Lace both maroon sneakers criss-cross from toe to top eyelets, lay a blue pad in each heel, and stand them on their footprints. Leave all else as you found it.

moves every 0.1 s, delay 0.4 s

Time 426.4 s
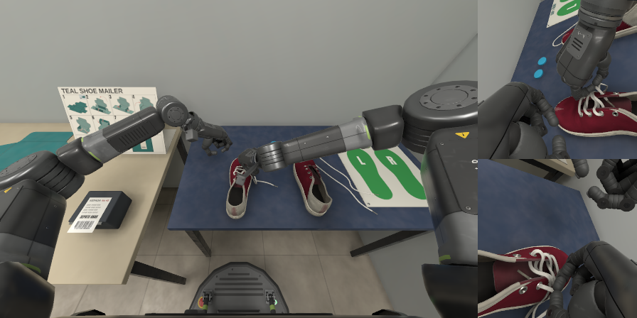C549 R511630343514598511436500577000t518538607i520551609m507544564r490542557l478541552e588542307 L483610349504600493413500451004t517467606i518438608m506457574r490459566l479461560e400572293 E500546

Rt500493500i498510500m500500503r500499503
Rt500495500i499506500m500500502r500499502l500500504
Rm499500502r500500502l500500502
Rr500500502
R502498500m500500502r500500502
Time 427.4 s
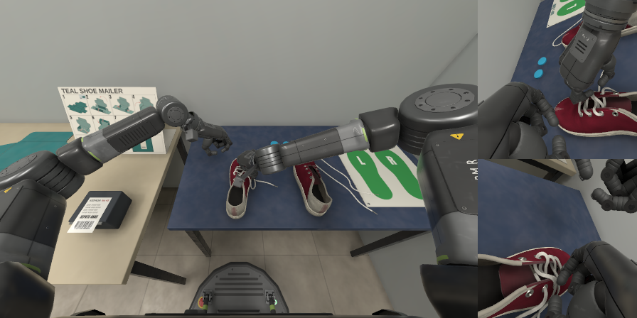C549 R510630342513599511437499578006t517532606i518562608m506544573r490541564l479539559e588543308 L483610349504600493413500451004t517467606i518438608m506457574r490459566l479461560e400572293 E500546

R523481506493487505500e527486482
R524481507492485506500e527492482
R523482506493485506500e525500484
R522482506493486506500
R521482506493486507500
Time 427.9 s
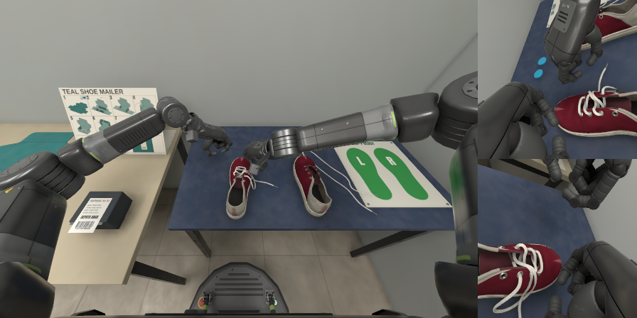C549 R518621346510599508429501571006t517532606i518562608m506544574r490540566l479539559e595535303 L483611349504600493413500451004t517467606i518438608m506457574r490459566l479461560e400572293 E500546

R517485504493487506500
R513489502495489505500
R507494500497493502500
R503497499
hold
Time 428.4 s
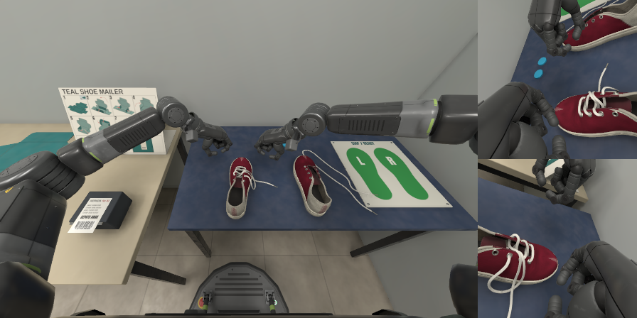C549 R528612349498600497415500552006t517532606i518562608m506544574r490540566l479539560e608536296 L483610349504600493413500451004t517467606i518438608m506457574r490459566l479461560e400572293 E500546

R499499499500500500500
hold
R500500499500501500500
R501502498500504500500
R502505497500508499500e500491499
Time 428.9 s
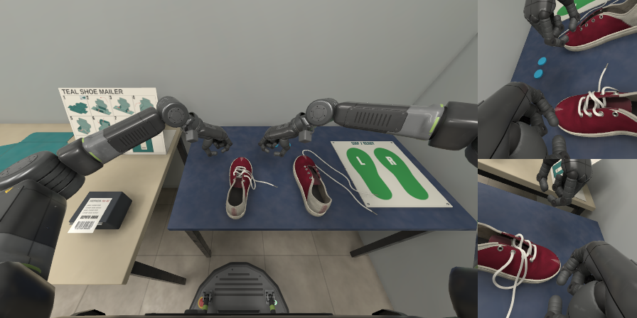C549 R531610350496600493411500545006t517532606i518562608m506544574r490540566l479539559e611542294 L483610349504600493413500451004t517467606i518438608m506457574r490459566l479461560e400572293 E500546

R503509496500513499500
R503512495501517499500
R504514494501519499500e500492498
R504515493501520499500e503501498
R505516494500521499500e506512499
R505516494500521499500e507520499 Le500501500
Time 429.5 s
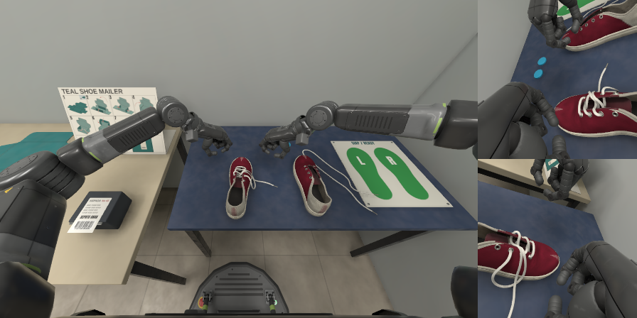C549 R532613349496600493416501554006t517532606i518562608m506544574r490540566l479539559e611539293 L483610349504600493413500451004t517467606i518438608m506457574r490459566l479461560e400572293 E500546

R505516495501521499500e506522499
R505515495501521499500
R505516495501522499500
R505516495501522499500
R504515495501521499500
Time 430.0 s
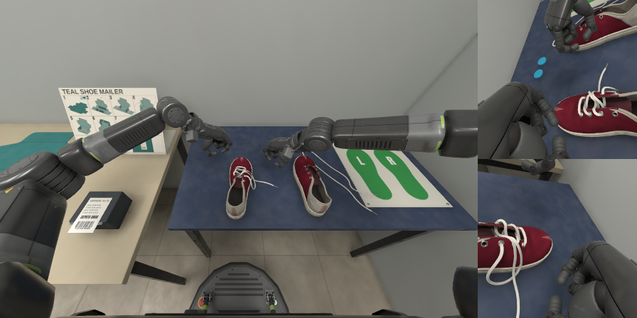C549 R534621346496600494438502579006t517532606i518562608m506544574r490540566l479539560e613541292 L483611349504600493413500451004t517467606i518438608m506457574r490459566l479461560e400572293 E500546

R504515495501520498500
R504516494500520498500
R504516494500521499500e489514509
R504516494500521499500e489512509
R505516494501521499500e488513509
